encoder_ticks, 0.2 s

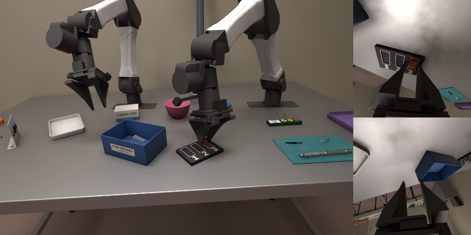R joints -14 -14 121 48 71 -17, 334 -322 112, 46 22 -86, -17 97 16, 36. L joints 43 35 79 60 106 82, 386 7 25, 25 14 -96, -63 77 -6, 30. Camera 900 -8 332, -90 -11 -42, -10 99 -5
1893,1893,3420,2597,2857,1853,36,2532,2450,2947,2731,3252,2977,30

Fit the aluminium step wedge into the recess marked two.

1948,1942,3367,2619,2914,1944,33,2531,2434,2935,2766,3252,2973,29
